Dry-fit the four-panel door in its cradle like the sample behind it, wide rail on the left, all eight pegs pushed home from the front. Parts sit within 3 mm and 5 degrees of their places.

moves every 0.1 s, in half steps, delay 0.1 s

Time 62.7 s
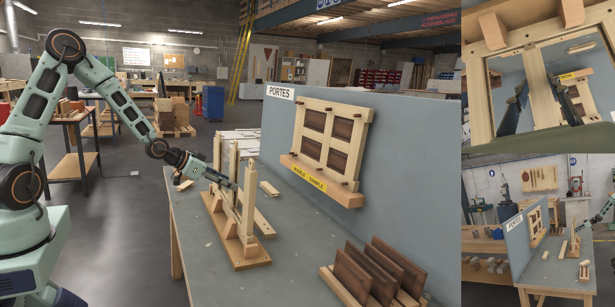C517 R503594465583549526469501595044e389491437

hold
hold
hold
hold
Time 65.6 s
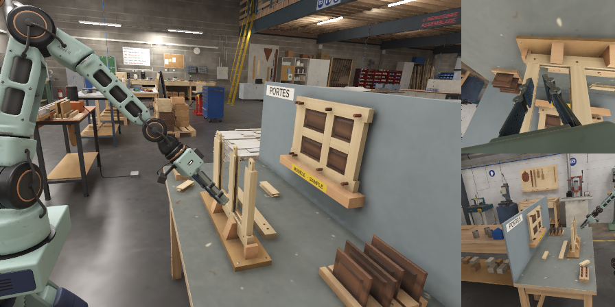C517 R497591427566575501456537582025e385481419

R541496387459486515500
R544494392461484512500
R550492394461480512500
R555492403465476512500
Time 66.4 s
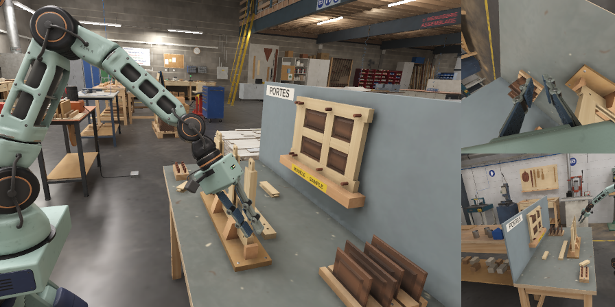C517 R518589390555581480429558539025e406483409

hold
R500500500
hold
hold
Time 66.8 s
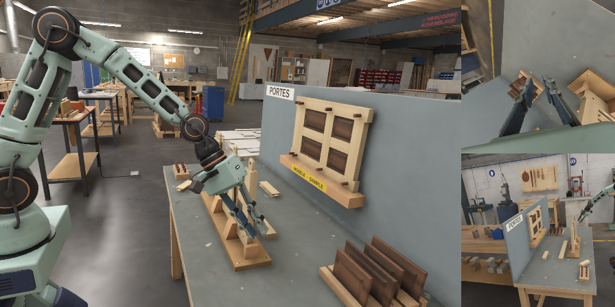C517 R519589389556581480429559538025e407483409

hold
B503499500
B510496500
B521491500
B532485499
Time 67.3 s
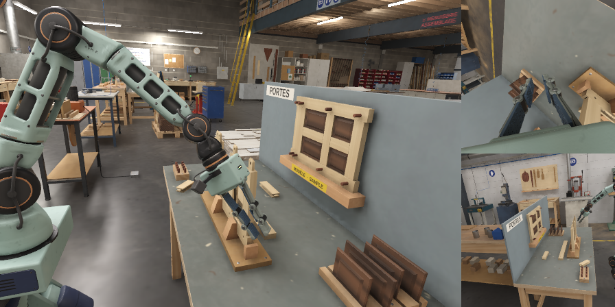C517 R523589389556580480429559538025e411483409

B541481499
B548478499
B554476499
B559474499
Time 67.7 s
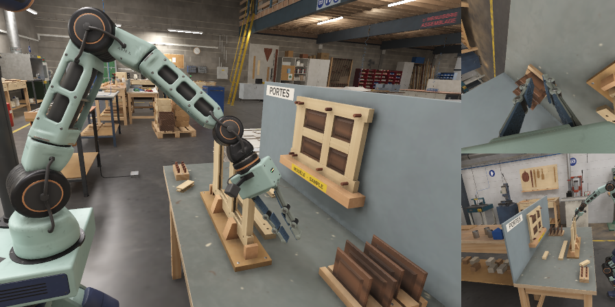C517 R545589386556581480429559538025e433483406

B560473500
B559474500
B554476499
B550478499
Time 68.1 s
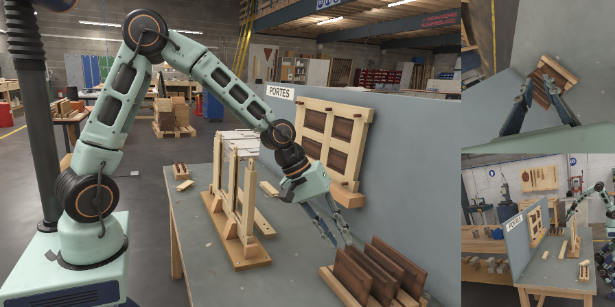C517 R573589382556581480429559538025e461483403

B543480499
B534484499
B524489500
B513495500
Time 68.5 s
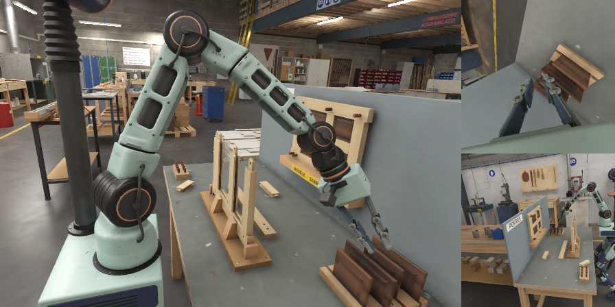C517 R591590380555581480429559539025e478483401

hold
hold
hold
hold
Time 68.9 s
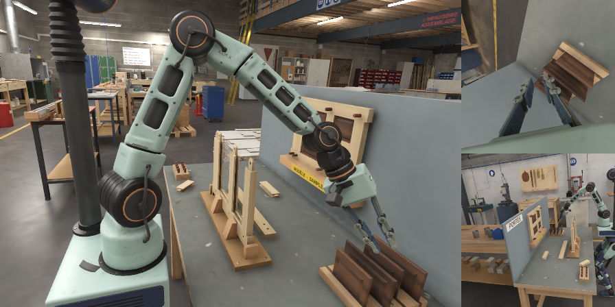C517 R591589380556581480429559539025e479483401

hold
hold
R517498490494492505500
R534498480489480509500
R554500480486468516500
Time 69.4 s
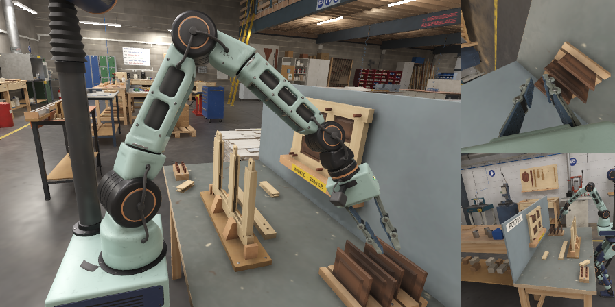C517 R595589378554582480424558531025e483484399

R567498488482460520500
R574504512485456528500
R571510536490456533500
R563516559494456537500
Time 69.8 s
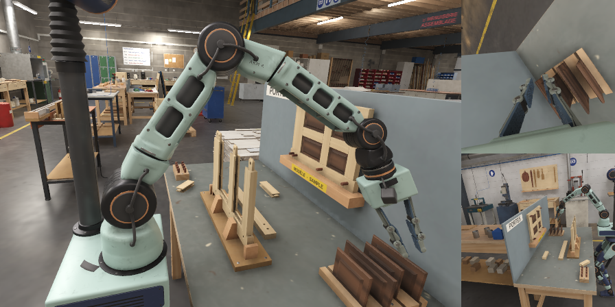C517 R610590380542590486409542499025e500492392

R553522574499460540500
R539526574500470538500
R528528565502478532500
R519528558501482530500
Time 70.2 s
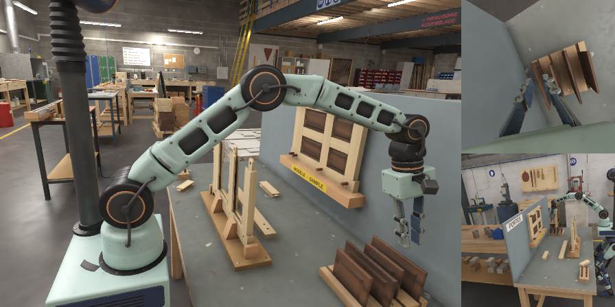C517 R618596396516598492404514476025e520512393

R513532543501486526500
R509532527502490520500
R503516512
hold
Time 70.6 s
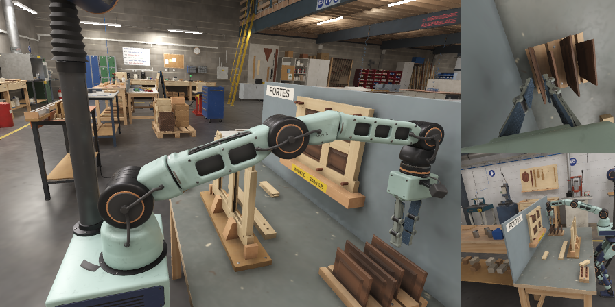C517 R620603403502600494405499469025e531534394

R500496502500500498500
hold
R502508500
R504528496
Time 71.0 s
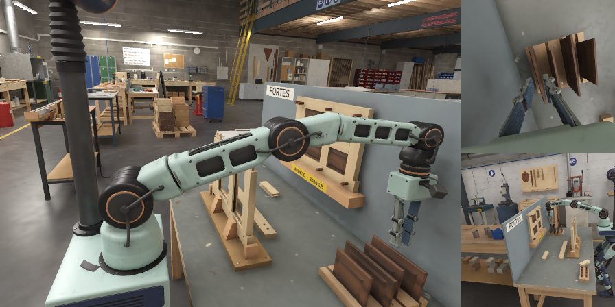C517 R620603403502600493405500469025e531533394

R506546495
R504554496
R502540498
R500520498
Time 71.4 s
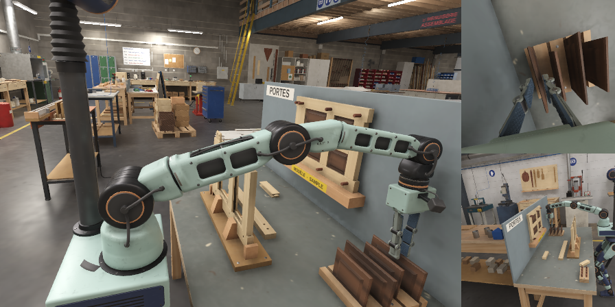C517 R620613402502600493405500469025e532535394

hold
R500500500
R500500500500500500475
hold
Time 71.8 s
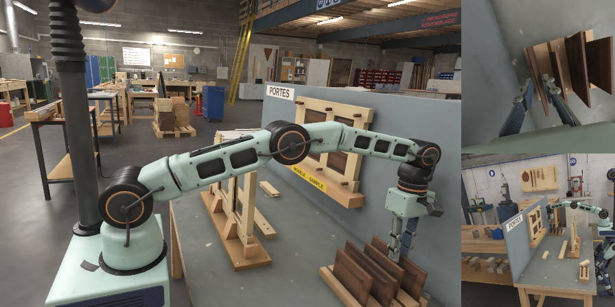C517 R621614402502600493405500469022e532535394

hold
hold
hold
hold
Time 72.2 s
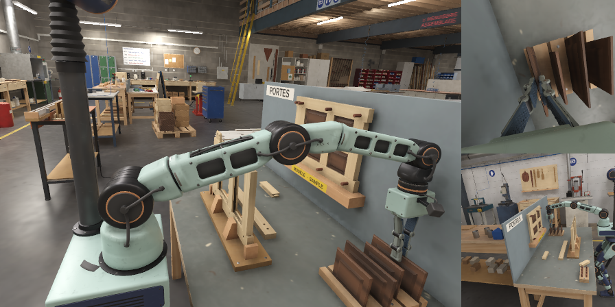C517 R620614402502600493405500469007e532535394

R500494500
R500480500
R500466500
R500460500
R500466500
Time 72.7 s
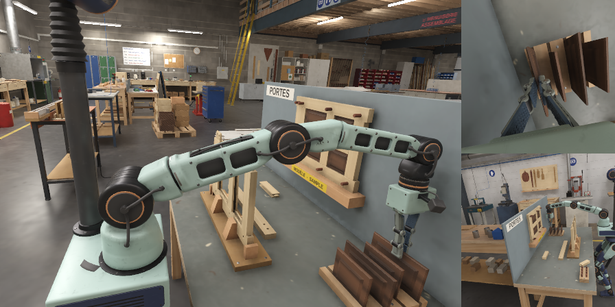C517 R620609402502600493405500469007e532534394

R500482500
R500494500
hold
hold
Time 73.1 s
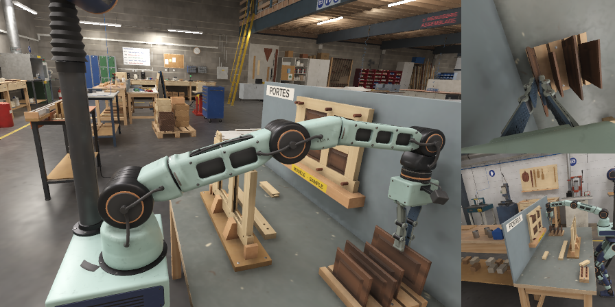C517 R621606402502600493405500469007e532534393

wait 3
R498500500
hold
hold
R498472502
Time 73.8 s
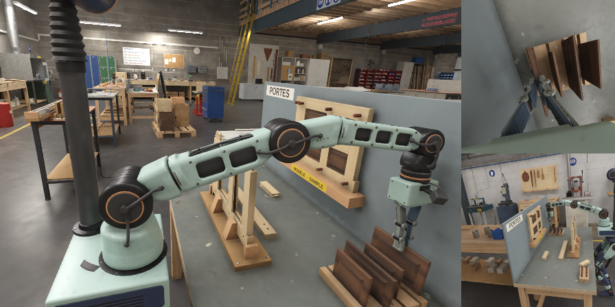C517 R620606402502600493405500469007e531534394

R495444507500500498500
R484416522500500496500
R472406537502502496500
R460404555501502494500
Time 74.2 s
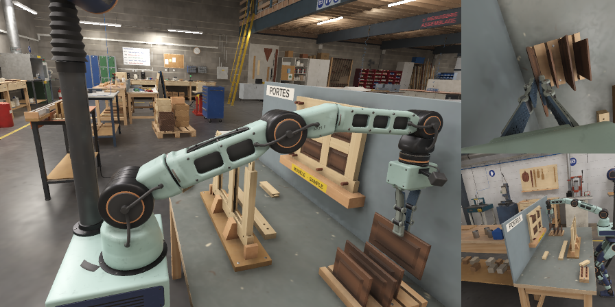C517 R617590406505600494405503469007e527525395

R451414566501502494500
R444426577501502494500
R443438581504502496500
R439448585504502496500
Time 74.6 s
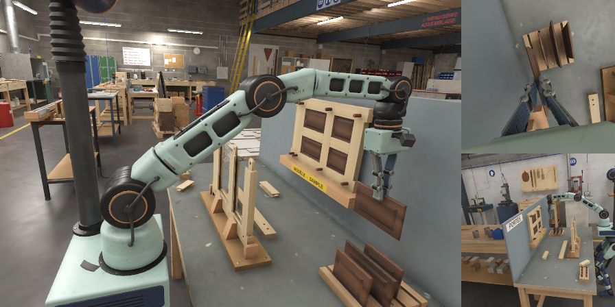C517 R606573422510599495405508471007e514507401

R436454588502502496500
R434458590502500496500
R432460592502500496500
R432466588502502496500e445470530
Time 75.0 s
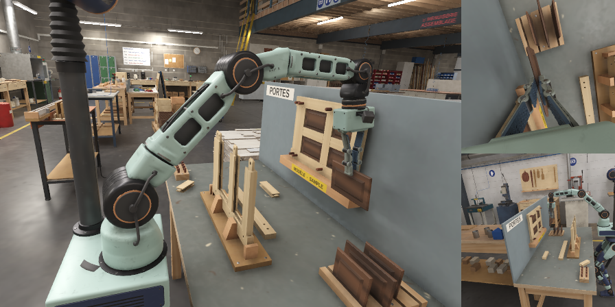C517 R591564442514599496405512472007e501498407

R429468587e447476530
R425468587502500498500
R423470587502500498500
R419470584
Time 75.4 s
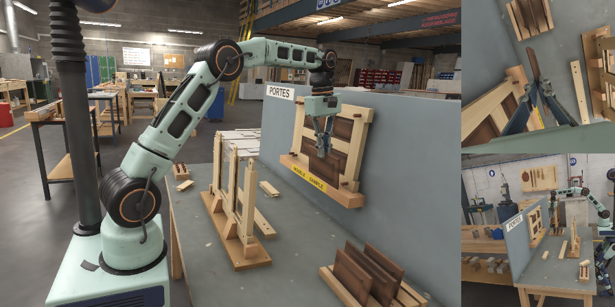C517 R575557460517599497405515473007e490492413

R417470580
R414468574
R409466569
R405462563500500502500
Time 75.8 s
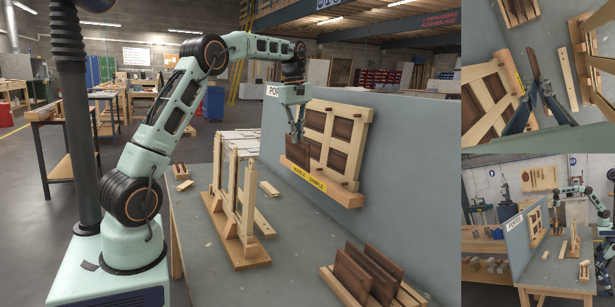C517 R555550477517599497405515473007e481490416

R402460556500500504500
R401460546501500506500
R398456538499498506500
R393454530499498508500
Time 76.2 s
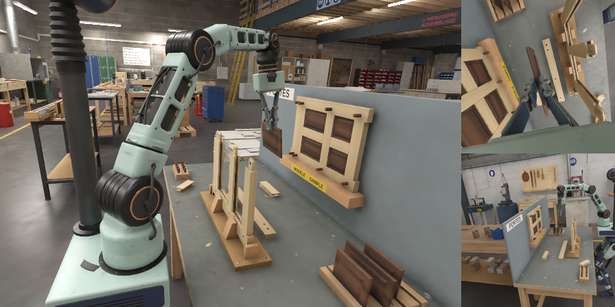C517 R533541487514599497405512472007e474487418

R392454522497498508500
R393452512497496510500
R394456506497496512500
R409470500497498512500
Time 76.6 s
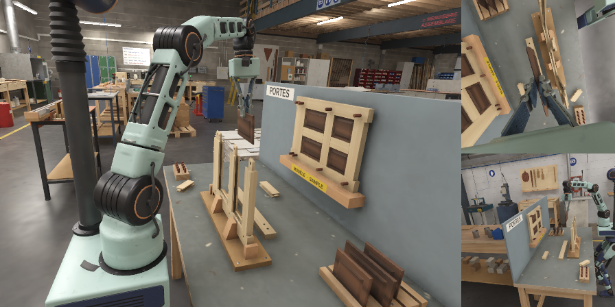C517 R509531490507600495405505470007e467485417

R429486498497498512500
R462496498
hold
R500500500500498502500
